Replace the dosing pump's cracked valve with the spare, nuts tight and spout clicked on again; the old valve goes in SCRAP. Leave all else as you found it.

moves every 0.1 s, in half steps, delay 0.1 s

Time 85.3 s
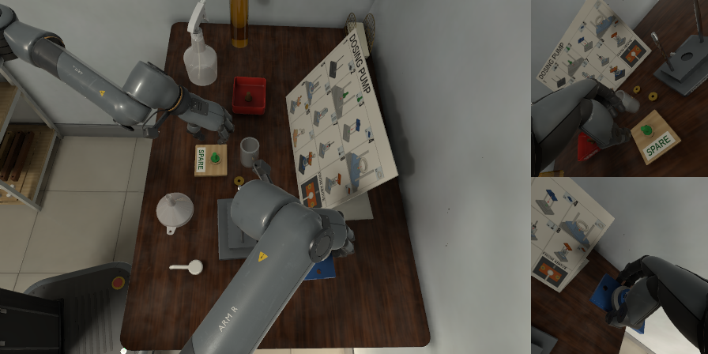C563 R531652300500600500600500509053t516512624i527581624m506581624r484582621e460614220 L475679366500599512400500504032t517477623i526429625m506429625r485429621e367631399

Ri500489499r499498500 L498536501
Rt503522497i500489499r499498500 L498558501
Ri500489499r499497500 L500572500500502500500
Ri500489499r499497500 L500572500
Ri500489499r499497500 L498562501t500497500i500504500m500503500r500503500
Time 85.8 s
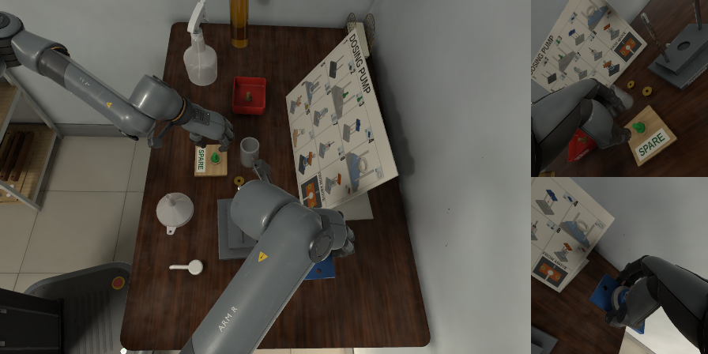C563 R531652300500600500600500509053t517512624i527581624m506581624r484582622e460614220 L475692366500599512400500504032t517477623i526429625m506429625r485429621e367638398

Ri500489499r499498500 L497546499t500495500i499506500m500505500r500505500
Ri500489499r499497500 L497532499m500505500r500505500
Ri500489499r499497500 L500516500t500496500i499506500m500505500r500505500
Ri500489499r499497500 Lt500497500i499506500m500505500r500505500
Ri500489499r499497500 Lt500497500i499506500m500505500r500505500
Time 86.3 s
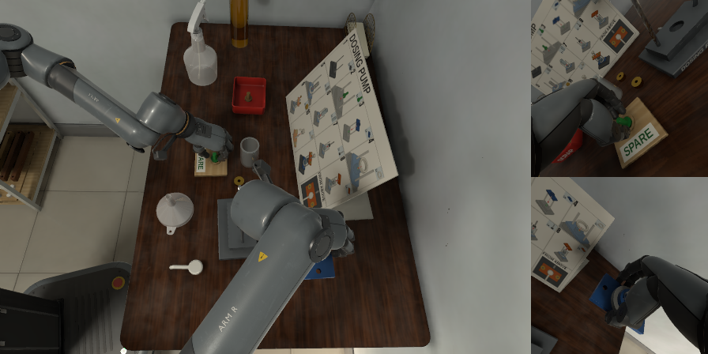C563 R531652300500600500600500509053t517512624i527581624m506581624r484581622e460614220 L475701366501599512400500504020t517472623i525436625m506435625r486435621e367642397

Ri500489499r499497500 Lt500496500i499506500m500506500r500505500
Rt501522496i500489499r499497500 Lt500496500i499506500m500506500r500506500
Ri500489499r499497500 Lt500496500i499507500m500506500r500506500
Ri500489499r499497500 Lt500496500i499506499m500506499r501506500
Rt501522497i500489499r499497500 Lt500496500m500506499r501506500
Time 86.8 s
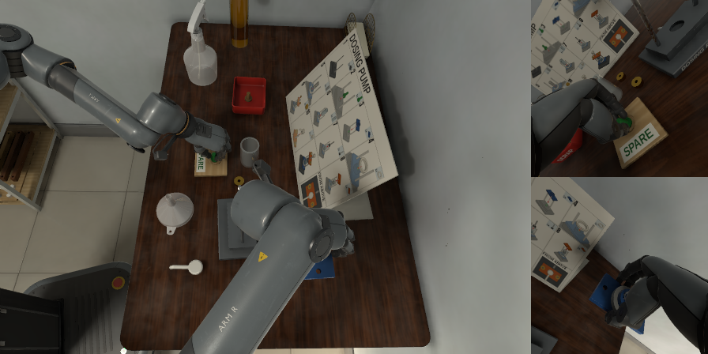C563 R531652300500600500600500509053t517512623i527581624m506581624r484581622e460614220 L475701366501599512400500504006t517467624i524446625m506444625r487444621e367642397

Ri500489499r499497499 Lt501495499i500504499m500501499r501507500
Ri500489499r499497499 Lt502487495i499507497m500502498
Ri501489499r499497500 L500498500t502482493i499510496m500504497
Ri501489499r499498500 L500478500
Ri501489499r499498500 L500452500500498500500t501486495m500509497r500502500
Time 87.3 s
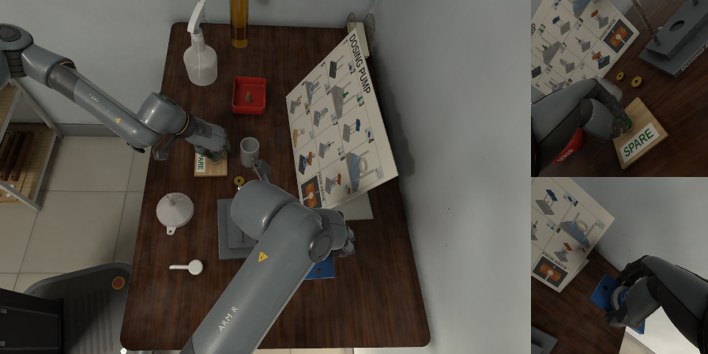C563 R531652300500600500600500509053t517512624i527581624m506581624r484582622e460614220 L475700366500599512400500504000t517463622i524450624m506443625r487451621e367641397

Ri501489499r499498500 L504426495i499508497m500510496
Ri501489499r499498500 L515416490500498500500t502486495m500511495
Ri501489499r499498500 L540430476500496500500e545486494
Ri501489499r499497500 L563452461
Ri501489499r499497500 L581472452500498500500
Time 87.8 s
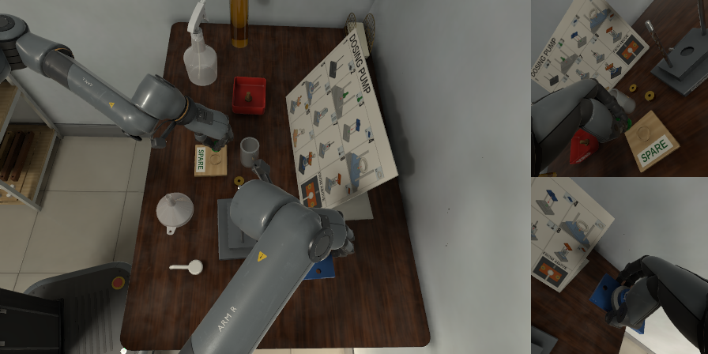C563 R530652300500600500600500509053t516512624i527581624m506581624r484582622e460614220 L483682362500599512400500502000t517463622i524452624m506443625r487453621e376637396

Ri501489499r499497500 L589482445500496500500
Ri501489499r499498500 L589482438t502484494m500512494
Ri501489499r499498500 L583482430502498499500t502483494
Ri501489499r499498500 L571480421502496499500
Ri501489499r499497500 L557482412e575496441
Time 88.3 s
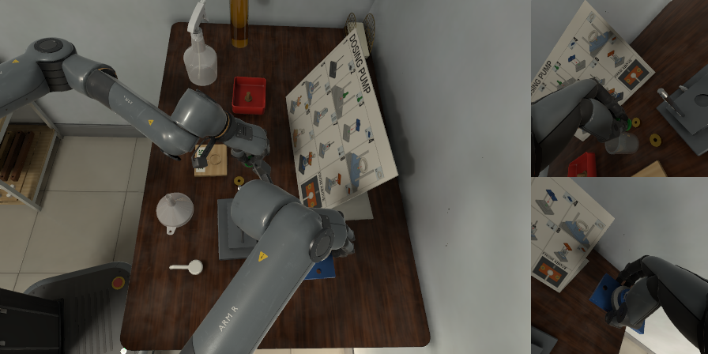C563 R531652300500600500600500509053t516512624i527581624m506581624r484582622e460614220 L505678344499599512400499499000t517462622i524452624m506443625r487453621e402641383

Ri501489499r499497500 L541484403499496498500e563494443
Ri501489499r499497500 L522490402t501490497i500503499m500511495e549500448
Ri501489499r499498500 L494508413501498497500e528512464
Ri501489499r499498500 L465530430501496497500e506522485
Ri501489499r499498500 L442546456e484528509
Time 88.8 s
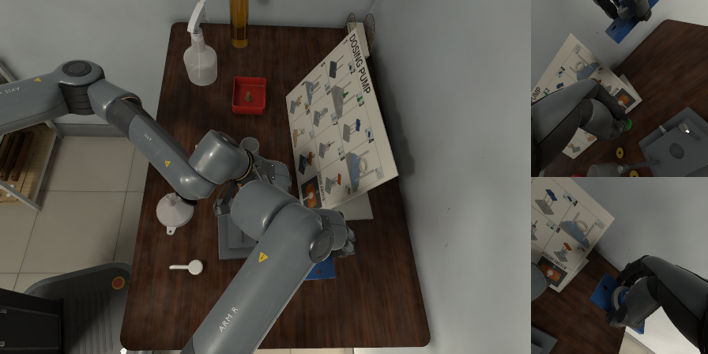C563 R531652299500600500600500509053t516512624i527581624m506581624r484582622e460614220 L509677322499599513400500496000t516463623i524452624m506443625r487453621e412643372

Ri501489499r499497499 L432554475500498500500t502486495i500504498
Ri501489499r499497499 L441546488t502484494i500505498m500511494
Ri501489499r499498500 L459530492t502488496i500502499m500510495
Ri501489499r499498500 L480514497
Ri501489499r499498500 Lm500511495
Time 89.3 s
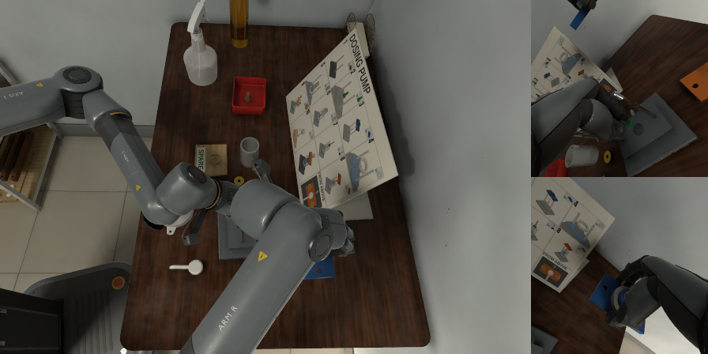C563 R531652300500600500600500509053t516512624i527581624m506581624r484582621e460614220 L495688317500599512400500494000t517463623i524451624m506443625r487453621e406649376

Ri501489499r499497500 Lt501489496
Ri501489499r499498500
Ri501489499r499498500 L499500498500498500500
Ri501489499r499498500 L499504498
Ri501489499r499498500 L500508500
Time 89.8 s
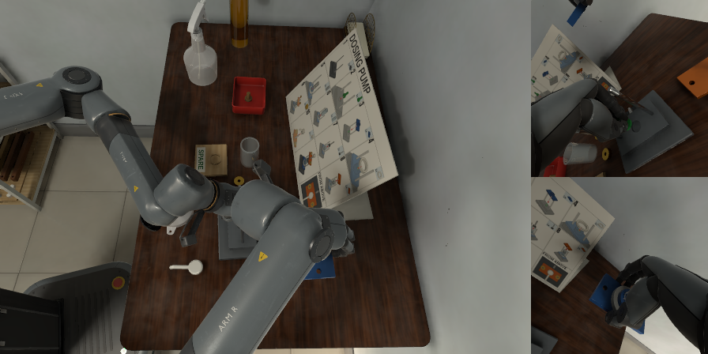C563 R531652300500600500600500509053t516512624i527581624m506581624r484582621e460614220 L495688317499599512400500494000t517463623i524451624m506443625r487453621e407649375

Ri501489499r499498500 L500510500
Ri501489499r499497500 L500510500
Ri501489499r499497500 L499510498
Ri501489499r499497500 L499510498
Ri501489499r499498500 L500510500
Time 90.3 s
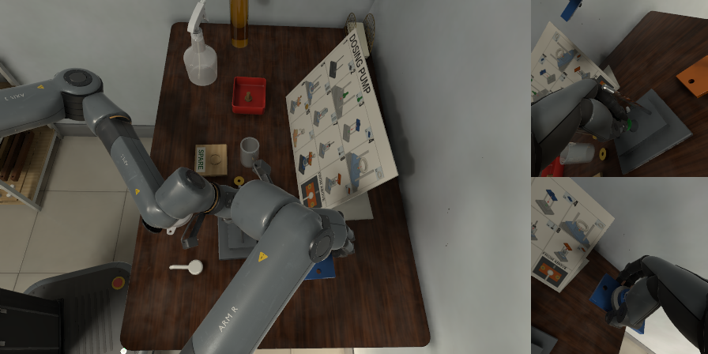C563 R531652300500600500600500509053t516512624i527581624m506581624r484582622e460614220 L495691316499599512400500494000t517463623i524451624m506443625r487453621e406650375

Ri501489499r499498500 L500510500
Ri501489499r499498500 L500510500m500512494
Ri501489499r499498500 L499510498
Ri501489499r499497500 L499508498
Ri501489499r499497500 L500510500
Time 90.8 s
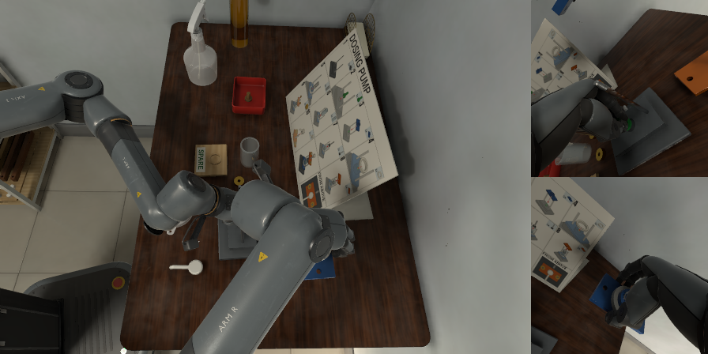C563 R531652300500600500600500509053t516512624i527581624m506581624r484582622e460614220 L495693316499599512400500494000t517463623i524451624m506443625r487453621e406651375

Ri501489499r499497500 L500510500
Ri501489499r499498500 L500510500i500501500
Ri501489499r498498500 L500508500
Ri501489499r498498500 L499508498
Ri501489499r498497500
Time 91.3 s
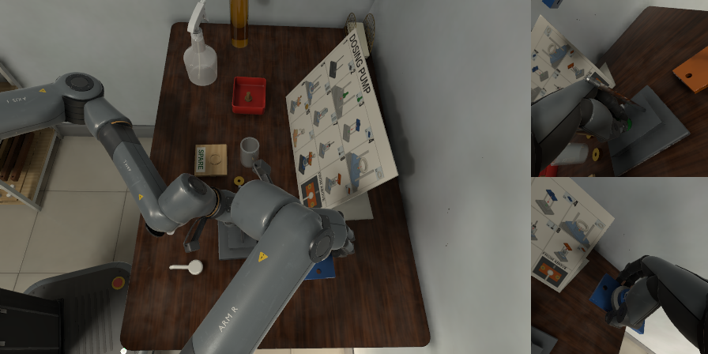C563 R531652300500600500600500509053t516512624i527581624m506581624r484582622e460614220 L495696316499599512400500493000t517463623i524451624m506443625r487453621e406652374

Ri501489499r498497499
Ri501489499r498497499
Ri501489499r498498500
Ri501489499r498498500 L500500500
Rt502522497i501489499r498498500 L500502500
